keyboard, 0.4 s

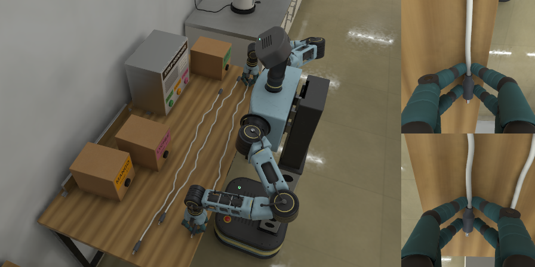R 280 1242 1445, 1 100 4, -95 0 33, 3, tips 18 -7 132, 19 12 132, -19 14 131, -19 -14 130. L -23 1241 563, -1 100 -4, 94 0 -33, 3, tips 19 10 132, 19 -9 132, -19 -13 130, -19 14 131. Base. Camera 2118, 0 76 65, 100 0 0

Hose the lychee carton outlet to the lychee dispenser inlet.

R> a49 r23 s14 i1 q18 x3 L> a14 r20 w61 e19 x3
